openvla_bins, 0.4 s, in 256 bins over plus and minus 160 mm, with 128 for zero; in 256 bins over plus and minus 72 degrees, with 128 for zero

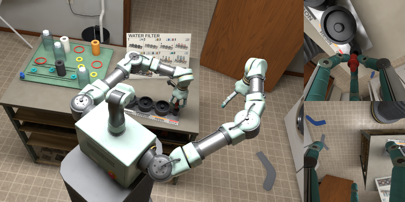R 426 3 1340, -9 62 78, -78 -53 33, 142, tips 0 -82 147, 71 41 147, -71 41 147. L 148 18 1573, -11 63 77, 24 -74 63, 19, tips 0 16 146, 17 -10 146, -15 -9 146. Base. Camera 1321, 9 -62 -78

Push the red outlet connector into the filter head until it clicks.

128 128 128 128 128 128 255 128 128 128 128 128 128 128 128 128 129 130 130 128 128 128 7 128 135 133 134 124 137 121 123 136 128 128 128
